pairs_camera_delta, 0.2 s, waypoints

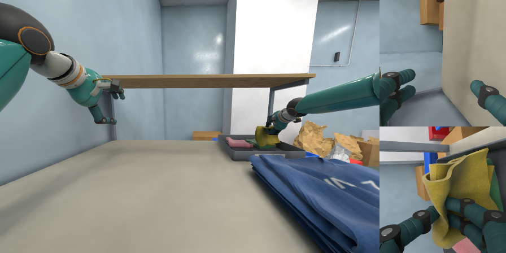R 425 9 686, 10 34 94, -2 94 -34, 4, tips 0 -11 145, 12 10 145, -12 10 145. L -238 -59 404, 3 29 96, -3 96 -29, 69, tips 0 44 145, 12 -42 146, -12 -43 146. Base. Head -6 9. Camera 235, 0 -99 -15

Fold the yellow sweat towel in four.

R: position x=+1 y=+5 z=-3 rotation rx=-0.7 ry=+0.0 rz=+0.0 grip=-4 thumb thumb_x=+0 thumb_y=+12 thumb_z=-6 index index_x=+0 index_y=-7 index_z=-3 middle middle_x=+0 middle_y=-8 middle_z=-3 | L: position x=+0 y=+0 z=+0 grip=+1 thumb thumb_x=+0 thumb_y=+0 thumb_z=+0 index index_x=+0 index_y=+0 index_z=+0 middle middle_x=+0 middle_y=+0 middle_z=+0
